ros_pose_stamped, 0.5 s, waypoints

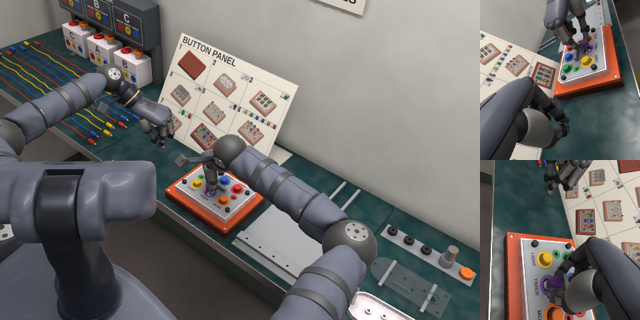R 545 136 925, 0 -1 -100, 69 73 0, 7, tips 15 30 124, 15 61 126, 6 44 69, -10 41 61, -22 40 55. L 595 330 932, 5 -17 -98, -28 94 -17, 0, tips 13 -39 124, 18 -50 125, 6 -43 72, -10 -41 64, -22 -40 58. Camera -136 -293 1724, 67 34 -66, 51 -86 6
right_pose: {position: {x: 0.5448, y: 0.1364, z: 0.9249}, orientation: {x: 0.370, y: 0.929, z: -0.002, w: 0.001}}
right_gripper: {position: 0.0072}
right_thumb: {thumb_x: 0.0151, thumb_y: 0.0304, thumb_z: 0.1243}
right_index: {index_x: 0.0155, index_y: 0.0615, index_z: 0.1255}
right_middle: {middle_x: 0.0064, middle_y: 0.0437, middle_z: 0.0685}
right_ring: {ring_x: -0.0096, ring_y: 0.0411, ring_z: 0.0608}
right_little: {little_x: -0.0216, little_y: 0.0399, little_z: 0.0550}
left_pose: {position: {x: 0.5952, y: 0.3300, z: 0.9316}, orientation: {x: -0.145, y: 0.986, z: -0.087, w: 0.010}}
left_gripper: {position: 0.0000}
left_thumb: {thumb_x: 0.0132, thumb_y: -0.0390, thumb_z: 0.1238}
left_index: {index_x: 0.0182, index_y: -0.0496, index_z: 0.1251}
left_middle: {middle_x: 0.0061, middle_y: -0.0433, middle_z: 0.0719}
left_ring: {ring_x: -0.0099, ring_y: -0.0406, ring_z: 0.0638}
left_little: {little_x: -0.0215, little_y: -0.0399, little_z: 0.0575}

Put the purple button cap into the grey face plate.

right_pose: {position: {x: 0.5451, y: 0.1356, z: 0.9243}, orientation: {x: 0.371, y: 0.929, z: -0.001, w: 0.001}}
right_gripper: {position: 0.0000}
right_thumb: {thumb_x: 0.0154, thumb_y: 0.0347, thumb_z: 0.1233}
right_index: {index_x: 0.0164, index_y: 0.0580, index_z: 0.1247}
right_middle: {middle_x: 0.0063, middle_y: 0.0436, middle_z: 0.0688}
right_ring: {ring_x: -0.0101, ring_y: 0.0407, ring_z: 0.0609}
right_little: {little_x: -0.0213, little_y: 0.0399, little_z: 0.0549}
left_pose: {position: {x: 0.5955, y: 0.3294, z: 0.9316}, orientation: {x: -0.150, y: 0.985, z: -0.082, w: 0.011}}
left_thumb: {thumb_x: 0.0142, thumb_y: -0.0436, thumb_z: 0.1228}
left_index: {index_x: 0.0180, index_y: -0.0508, index_z: 0.1251}
left_middle: {middle_x: 0.0061, middle_y: -0.0433, middle_z: 0.0703}
left_ring: {ring_x: -0.0099, ring_y: -0.0406, ring_z: 0.0624}
left_little: {little_x: -0.0205, little_y: -0.0399, little_z: 0.0565}
